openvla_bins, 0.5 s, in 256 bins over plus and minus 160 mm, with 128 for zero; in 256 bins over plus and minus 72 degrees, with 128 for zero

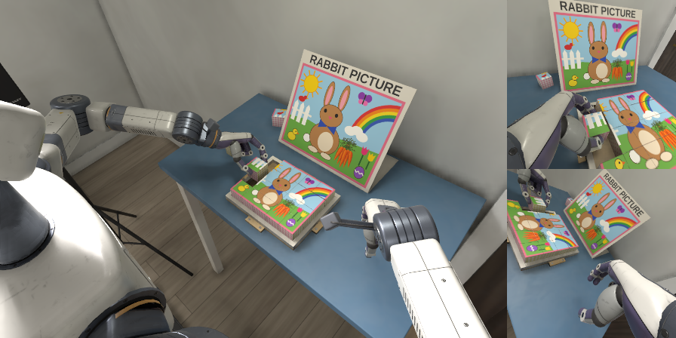R 241 142 664, 9 67 74, 24 -74 64, 54, tips 15 13 124, 24 81 125, 7 82 125, -10 40 66, -22 39 59. L 8 -12 925, 53 82 23, -69 57 -44, 40, tips 15 -19 124, 23 -73 126, 6 -73 125, -10 -42 56, -22 -42 51. Base. Camera 1588, -10 -67 -73

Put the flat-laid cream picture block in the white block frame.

128 128 128 128 128 128 144 128 128 128 128 128 128 128 128 128 128 128 128 128 128 128 132 134 124 128 128 128 67 128 128 128 128 128 128 128 128 128 128 128 128 128 128 128 128 128 128
